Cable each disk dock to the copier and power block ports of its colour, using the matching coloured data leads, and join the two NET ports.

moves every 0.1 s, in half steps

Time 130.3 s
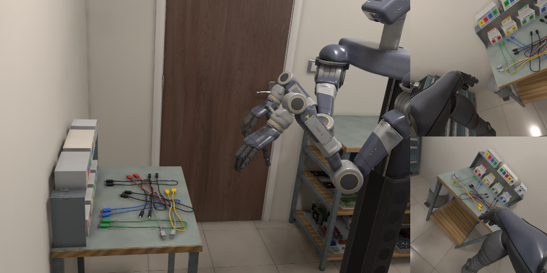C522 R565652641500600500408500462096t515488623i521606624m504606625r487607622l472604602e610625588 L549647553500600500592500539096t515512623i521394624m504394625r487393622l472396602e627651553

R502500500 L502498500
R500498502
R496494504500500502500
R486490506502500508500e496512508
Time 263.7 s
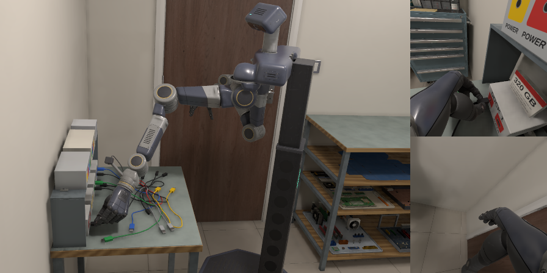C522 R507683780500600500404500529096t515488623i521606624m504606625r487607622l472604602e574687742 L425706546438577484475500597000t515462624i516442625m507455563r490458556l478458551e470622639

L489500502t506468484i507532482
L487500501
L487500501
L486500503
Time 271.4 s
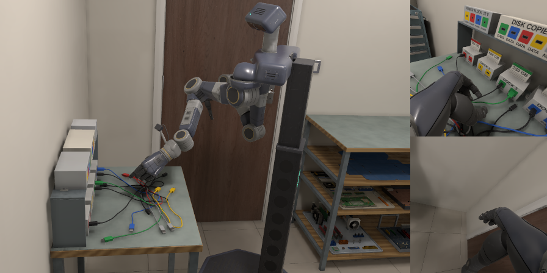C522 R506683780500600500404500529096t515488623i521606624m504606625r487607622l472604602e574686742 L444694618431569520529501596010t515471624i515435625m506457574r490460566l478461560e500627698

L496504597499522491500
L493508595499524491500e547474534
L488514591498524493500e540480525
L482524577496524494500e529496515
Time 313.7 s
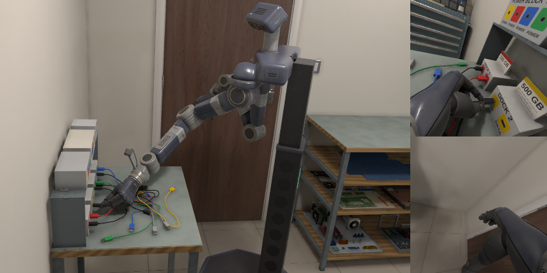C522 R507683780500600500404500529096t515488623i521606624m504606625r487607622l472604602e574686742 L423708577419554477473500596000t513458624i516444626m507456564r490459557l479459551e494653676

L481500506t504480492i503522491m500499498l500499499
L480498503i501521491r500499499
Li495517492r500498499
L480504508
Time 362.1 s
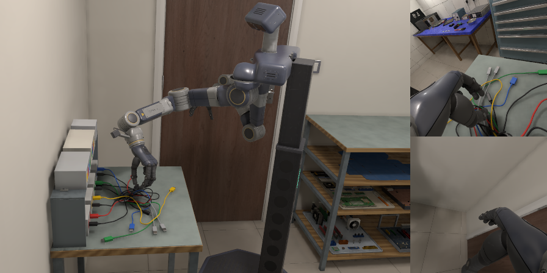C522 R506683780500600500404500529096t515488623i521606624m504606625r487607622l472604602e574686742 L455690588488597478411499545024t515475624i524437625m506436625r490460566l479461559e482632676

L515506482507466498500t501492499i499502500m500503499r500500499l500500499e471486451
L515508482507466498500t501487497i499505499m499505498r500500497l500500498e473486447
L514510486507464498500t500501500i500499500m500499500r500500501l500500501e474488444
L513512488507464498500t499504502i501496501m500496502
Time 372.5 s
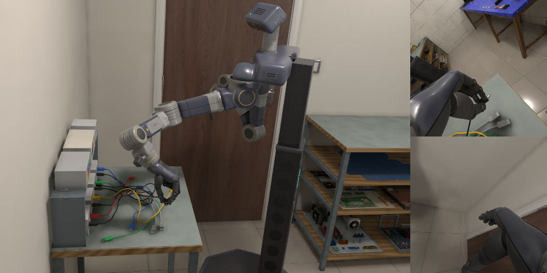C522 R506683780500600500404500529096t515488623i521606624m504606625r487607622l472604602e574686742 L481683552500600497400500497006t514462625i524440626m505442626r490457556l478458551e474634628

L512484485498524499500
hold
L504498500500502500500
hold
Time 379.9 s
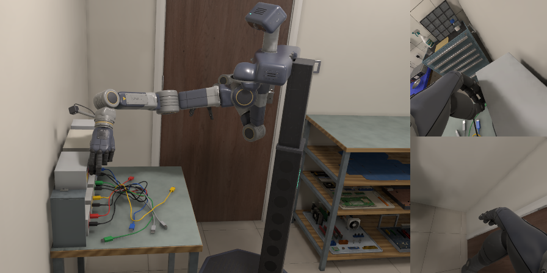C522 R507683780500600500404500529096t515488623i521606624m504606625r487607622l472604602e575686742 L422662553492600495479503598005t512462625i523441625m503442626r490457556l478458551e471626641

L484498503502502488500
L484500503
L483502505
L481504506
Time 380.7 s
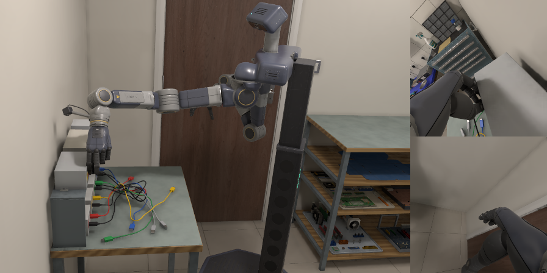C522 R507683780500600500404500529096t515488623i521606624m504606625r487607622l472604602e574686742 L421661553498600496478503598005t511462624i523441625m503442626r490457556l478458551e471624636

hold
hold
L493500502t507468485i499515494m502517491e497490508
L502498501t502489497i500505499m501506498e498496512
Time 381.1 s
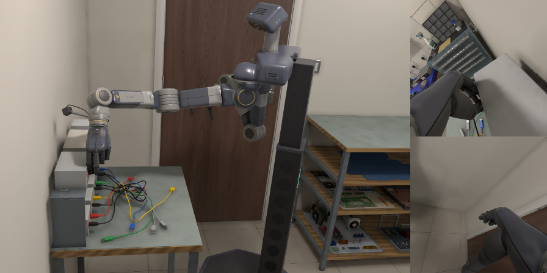C522 R507683780500600500404500529096t515488623i521606624m504606625r487607622l472604602e574686742 L420661553497600496479503598005t511462624i522441625m503442626r490457556l478458551e471623637

L502498501500502500500t500501500i500499500m500499500e500500506
L499496502t499502500i499498500m499498500
L503486503t499503500i499497500m499497500
L509474503t500503500i500496500m499497500
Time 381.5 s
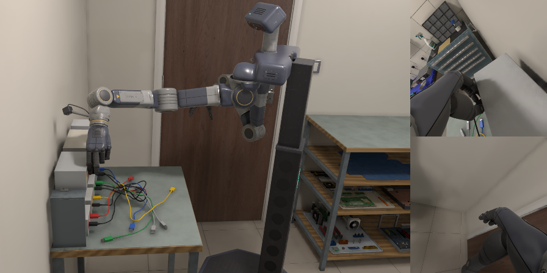C522 R506683780500600500404500529096t515488623i521606624m504606625r487607622l472604602e574686742 L420661553497600496479503598010t511464625i522439626m502439626r490457556l478458551e470623638

L528470506t502509499i501492499m501493499r500500503l500502504
L545474510502502501500t503507499i501494499m503496499r500501504l500501503
L563482515t503505500i501499500r500502507l501502506
L575490515503502499500t502501500m503500500r500501504
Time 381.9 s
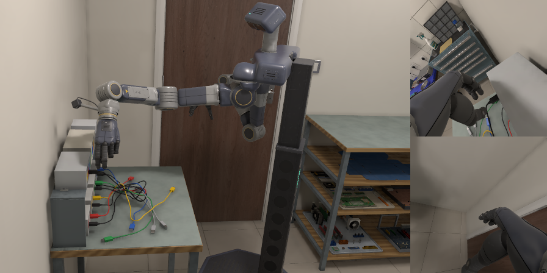C522 R506683780500600500404500529096t515488623i521606624m504606625r487607622l472604602e575686742 L429655555497600497480502598024t513472624i523432625m505434625r490459560l478460554e471623645

L574496514t502500500r500499503l500500503e504508540
L564498513502500501500r500500502l500500502e504500536
L550498510502502501500r500500502l500500502e504502525
L537498505503502499500
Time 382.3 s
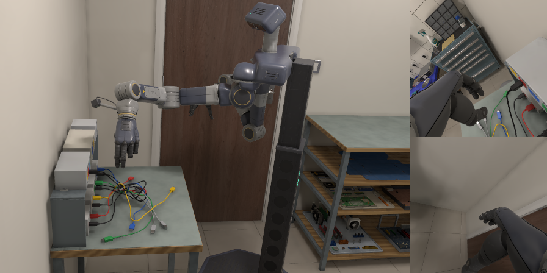C522 R506683780500600500404500529096t515488623i521606624m504606625r487607622l472604602e574686742 L442654557496600499481501598023t515472624i523434626m506434626r490459564l478460558e472625653

L520498503r500501501
Lr500501501
hold
Lr500500501
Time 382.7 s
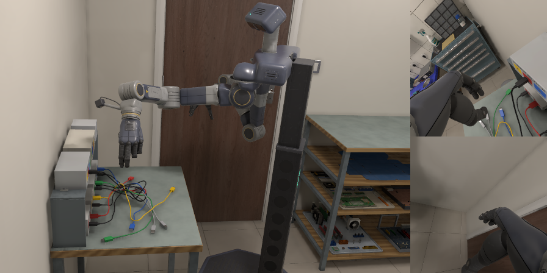C522 R506683780500600500404500529096t515488623i521606624m504606625r487607622l472604602e574686742 L445654558497600500482500598023t515472624i523434626m506434626r490460565l478460559e472625653

L500498500
L488498498499496502500
L472498494499490502500
L459500489499488502500
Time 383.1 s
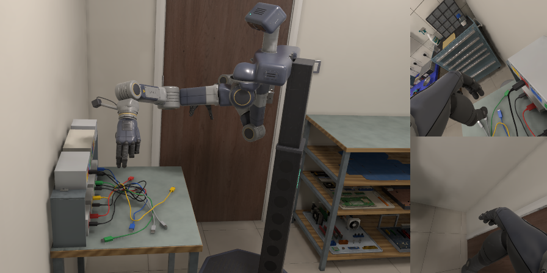C522 R506683780500600500404500529096t515488623i521606624m504606625r487607622l472604602e574686742 L443654557496600499479500598023t515472624i523434626m506434626r490460566l478460559e472625651

L447500487499490502500
L438502488501490503500
L436504487501490503500
L450516490499492502500
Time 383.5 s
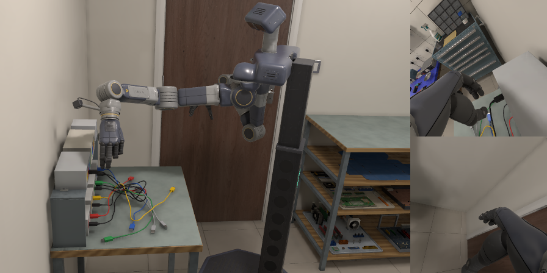C522 R506683780500600500404500529096t515488623i521606624m504606625r487607622l472604602e574686742 L428655554496600499470500595023t515472624i523434626m506434626r490460566l478460559e470622641

L468528495499496502500
L484528498499498502500
L494520500
L500510500e500498500
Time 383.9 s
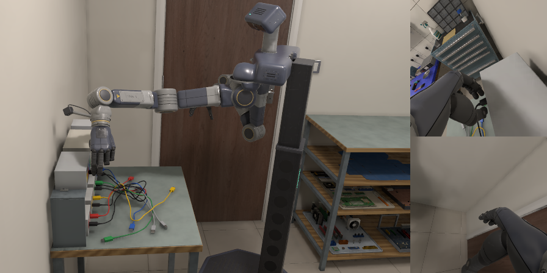C522 R506683780500600500404500529096t515488623i521606624m504606625r487607622l472604602e574686742 L423661553495600499468500595023t515472624i523434626m506434626r490460566l478460559e471623636

hold
L503496503
hold
hold
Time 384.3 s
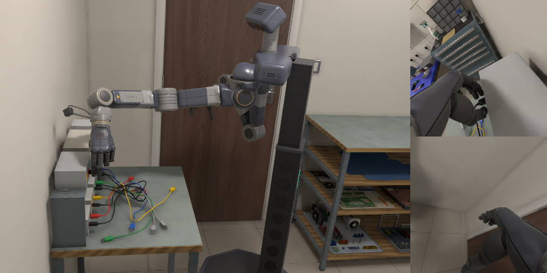C522 R506683780500600500404500529096t515488623i521606624m504606625r487607622l472604602e574686742 L423662553495600499468500595023t515472624i523434626m506434626r490460566l478460559e470623637

hold
Lt500496500i501505500m500506500
hold
Lt500496500i500506500m500506500
Lt500496501i500506500m500506500
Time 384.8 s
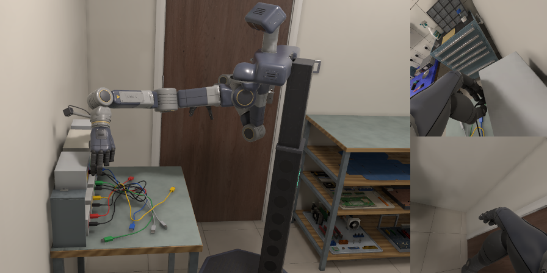C522 R506683780500600500404500529096t515488623i521606624m504606625r487607622l472604602e574686742 L423662553495600499468500595013t515468624i524440626m506440626r490460566l478460559e470623637

Lt500497500i500506500m500506500
Lt500496500i500506500m500506500
Lt500498499i500502499m500502499
Lt500494498i499503498m500502498r500500499
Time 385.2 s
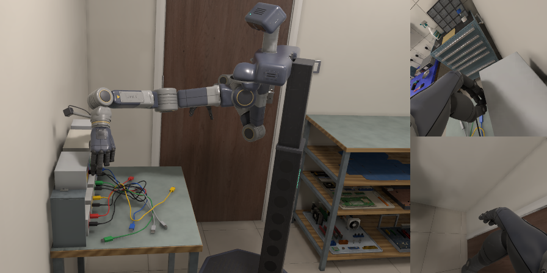C522 R506683780500600500404500529096t515488623i521606624m504606625r487607622l472604602e574686742 L423662553495600499468500595008t515467625i524443626m506444626r490460566l478460559e470623637

Lt501489497i498505498m500504497r500500497l501500498
Lt501487496i498507498m499506497
Lr500500497l501500497
Lr500500497
Ll500500498
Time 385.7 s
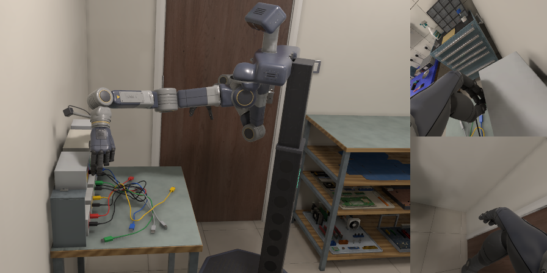C522 R506683780500600500404500529096t515488623i521606624m504606625r487607622l472604602e574686742 L423662553495600499468500595006t515465624i524443626m506444625r490460563l479460556e470623637

Lr500500497l500500498
hold
Lr500500497l500499498
hold
L502498501t502480493i498511496m500510496r500499498l500499498
L499498497t504470486i497516493m500515492
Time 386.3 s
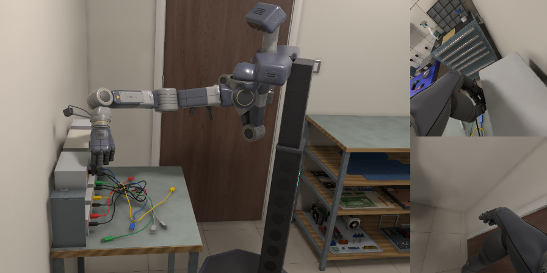C522 R506683780500600500404500529096t515488623i521606624m504606625r487607622l472604602e574686742 L423662553495600499468500595005t515465624i524444626m506445625r490459558l479459552e470623637

L494498498t504467484i496518492m499516491l500499499
L492498499r499499499l500499499
L486498503t504467484
L483498505i498517492r499499499
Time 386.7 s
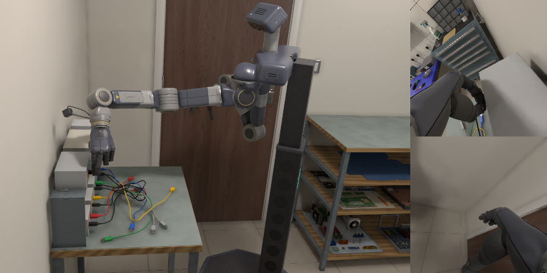C522 R507683780500600500404500529096t515488623i521606624m504606625r487607622l472604602e574686742 L423662552496600499467500594005t515465624i521445625m509444625r490458557l478458552e471622635

L482500504t505466484r500499499
L480500503
L477502504
L476504506
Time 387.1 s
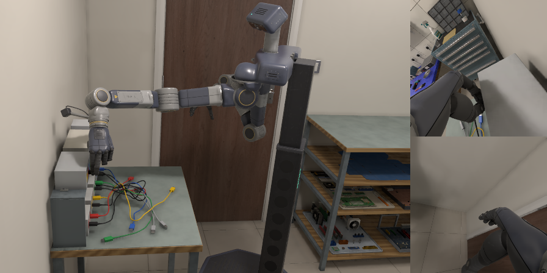C522 R507683780500600500404500529096t515488623i521606624m504606625r487607622l472604602e574686742 L422662552496600498467500594005t511464624i520445625m509443626r490458556l478458551e471622633

L479504505
L479500505
Lt511467484i500518492m496519490
Lt510467485m496518491
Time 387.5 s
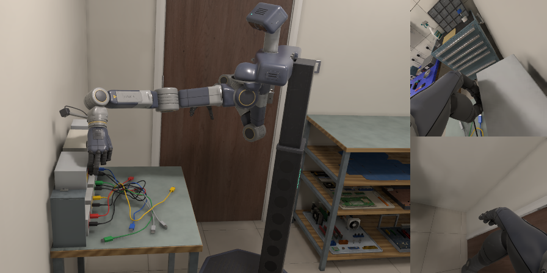C522 R507683780500600500404500529096t515488623i521606624m504606625r487607622l472604602e574686742 L421662552496600498467500594004t508464623i526446625m506443626r490458556l478458551e471621632

hold
L480500508i493514494
hold
hold
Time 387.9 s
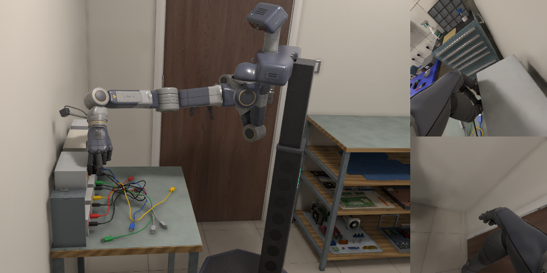C522 R507683780500600500404500529096t515488623i521606624m504606625r487607622l472604602e574686742 L421662552496600498466500594004t508463623i526445626m500443626r490458556l478458551e471621632

Li494517493
Li494518492r500499500
L490500503t510475489i495513494m505515492r500500501l500501501
L500498500t508492497i498502497m506504496r500501504l500500503
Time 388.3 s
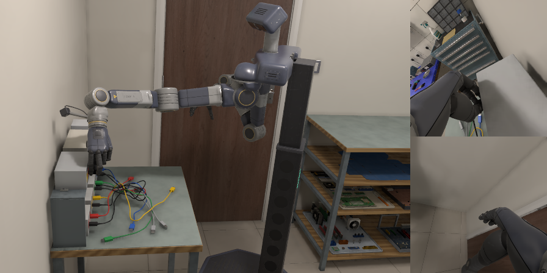C522 R507683780500600500404500529096t515488623i521606624m504606625r487607622l472604602e574686742 L421662552496600499467500594004t509463623i522443626m501443626r490457557l478459552e471622633

L503498499t507507501i501493499m506494499r500502508l501502507
Lt505510501i501491500m504492499r500501505l500501504
L502488501t505510501i501491500m501493499
L513476500t501506501m501495500r500500502l500500502
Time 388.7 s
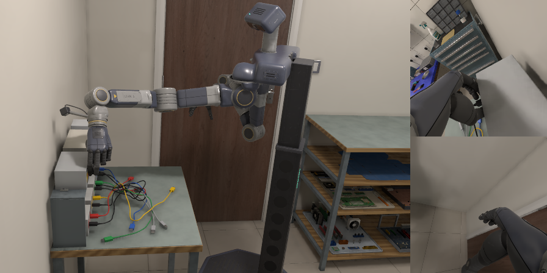C522 R506683780500600500404500529096t515488623i521606624m504606625r487607622l472604602e574686742 L421661552495600499468500595021t515471624i524435625m506435625r490459563l478460557e470622634

L526470503500502500500t500502500i500499500m500498500
L541470509500504500500t499499500m500501500
L559480513500506500500r500500502e500506551
L571490515501510498500l501501501
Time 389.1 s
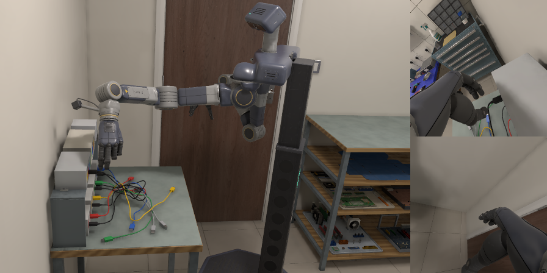C522 R506683780500600500404500529096t515488623i521606624m504606625r487607622l472604602e575686742 L431655554495600499472499596023t515472624i524434625m506434625r490459565l478460559e470622642

L571496515501510498500r500501501
L564498513501510498500
L552498509499510497500
L540498506499510497500
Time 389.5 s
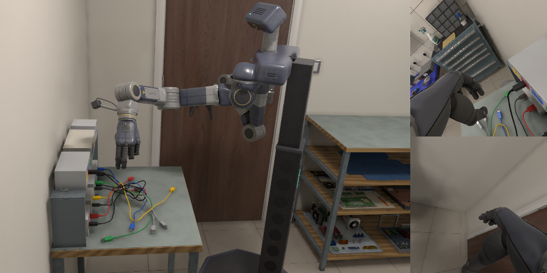C522 R506683780500600500404500529096t515488623i521606624m504606625r487607622l472604602e575686742 L444655556496600499480500598023t515472624i524434625m506434625r490460566l479461560e472625651

L522498504
hold
hold
L505500508i500501500
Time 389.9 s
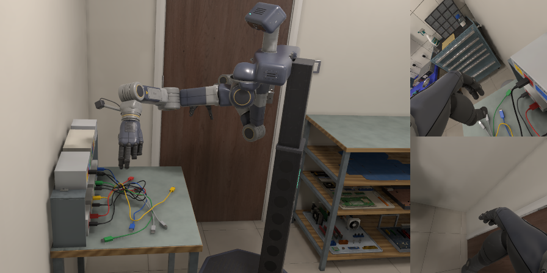C522 R506683780500600500404500529096t515488623i521606624m504606625r487607622l472604602e575686742 L445655557497600499481500598023t515472624i524434625m506434625r490460566l479461560e472626653

L511500517502502501500t501495499i500502500m500501500e502496518
L513500524502514501500t500499500i500501500
L515500529500524500500
L517500534500532500500
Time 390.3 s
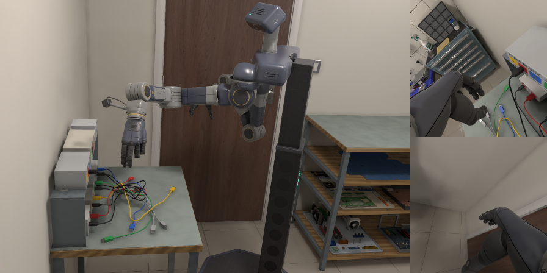C522 R506683780500600500404500529096t515488623i521606624m504606625r487607622l472604602e574687742 L448656562497600500494499600020t515470624i524435625m506435625r490460566l479461560e473626658

L517502540500536500500
L519504546500536500500t500501500
L520506550500536500500e518496549
L519506552500536500500
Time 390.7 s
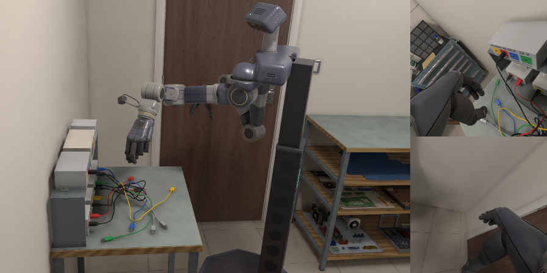C522 R506683780500600500404500529096t515488623i521606624m504606625r487607622l472604602e574686742 L451657571497600501519500598021t515471624i524435625m506435625r490460566l479461560e477626669

L517510553500536500500
L512512554500536500500
L508514554500536500500
L506518553500538500500
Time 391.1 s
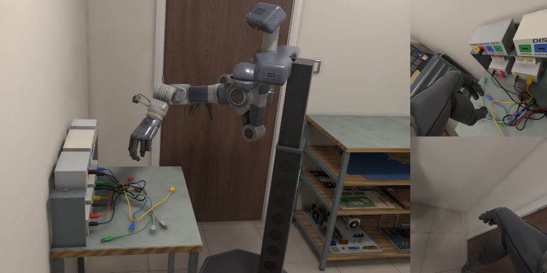C522 R506683780500600500404500529096t515488623i521606624m504606625r487607622l472604602e574686742 L454660585497600501549500587021t515471624i524435625m506435625r490460566l479461560e482627678

L504520553500538500500e522504532
L500522551500536500500
L496524552502536501500
L492524550502536501500
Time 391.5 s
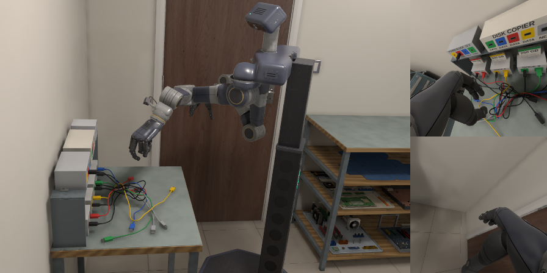C522 R506683780500600500404500529096t515488623i521606624m504606625r487607622l472604602e575686742 L453665597497600503572500570021t515471624i524435625m506435625r490460566l479461560e487630685

L491526548500536500500
L491528548501536498500
L490530545500536500500
L489532543500536500500e516516510
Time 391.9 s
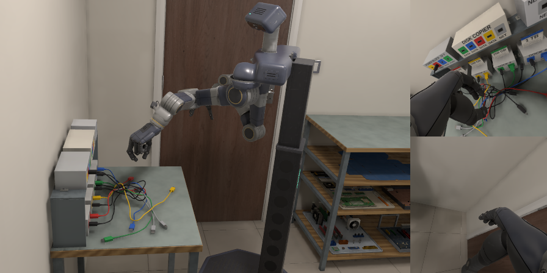C522 R506683780500600500404500529096t515488623i521606624m504606625r487607622l472604602e575686742 L450671606498600503586500550021t515471624i524435625m506435625r490460566l479461560e492635688

L487534540502536501500e511514506
L487536536502536501500e509520499
L484538531500536500500e507524494
L485536524500536500500
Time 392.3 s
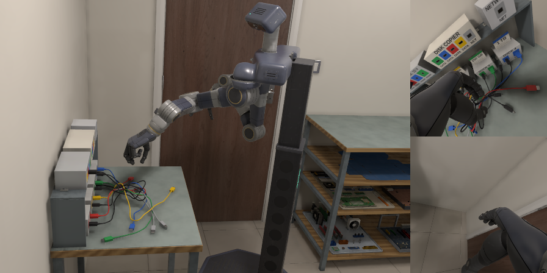C522 R506683780500600500404500529096t515488623i521606624m504606625r487607622l472604602e574686742 L447679615499600503597500524021t515471624i524435625m506435625r490460566l479461560e494639688

L487534517502536501500
L490528511502536501500
L491526507500534500500
L492520505499524502500
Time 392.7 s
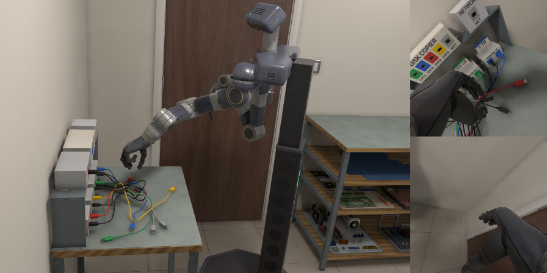C522 R506683780500600500404500529096t515488623i521606624m504606625r487607622l472604602e574686742 L444686618501600503600500497021t515471624i524435625m506435625r490460566l479461560e492644683

L494514504501514503500
L499508502
hold
L503498499500500500500
hold
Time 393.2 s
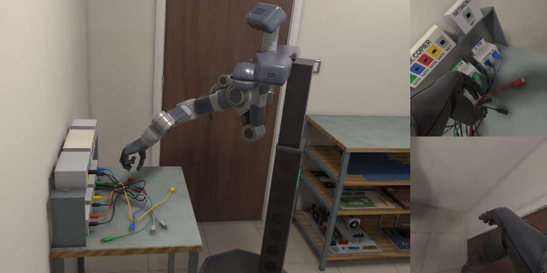C522 R506683780500600500404500529096t515488623i521606624m504606625r487607622l472604602e574686742 L443688618500600504600500490021t515471624i524435625m506435625r490460566l479461560e492646682

L502500501
L504508501500504500500e500498500
L506514502499510497500
L508520501499520497500
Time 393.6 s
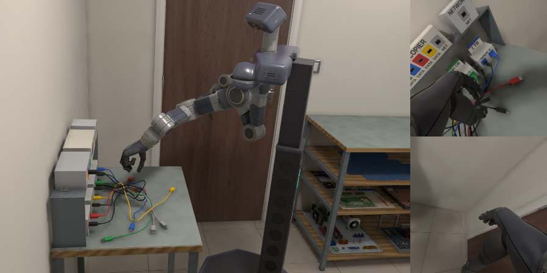C522 R506683780500600500404500529096t515488623i521606624m504606625r487607622l472604602e575686742 L443690619501600503599500486021t515471624i524435625m506435625r490460566l479461560e492646681

L508526503500530500500
L508530503501536503500
L509530503500536500500e493520472
L509528503500536500500e494516475
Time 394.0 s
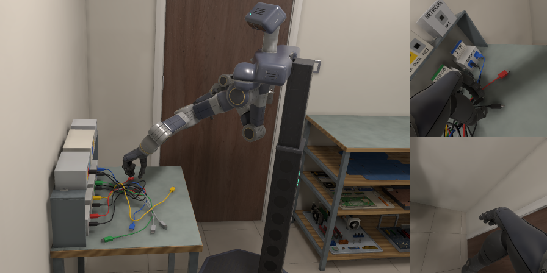C522 R506683780500600500404500529096t515488623i521606624m504606625r487607622l472604602e574686742 L445698620502600503591499459021t515471624i524435625m506435625r490460566l479461560e491651675

L507524505500536500500
L508520503500532500500
L506514502500526500500
L504508501500514500500
